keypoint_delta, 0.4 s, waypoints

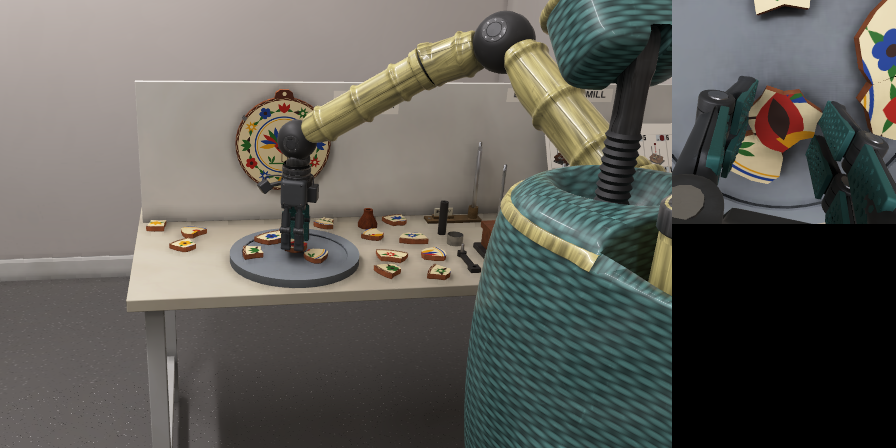R -66 656 1585, 0 100 0, 16 0 99, 51. Base. Camera 711, 1 36 93, 100 -4 0

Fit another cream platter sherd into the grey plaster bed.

R502507499498500510503500491 B500500500
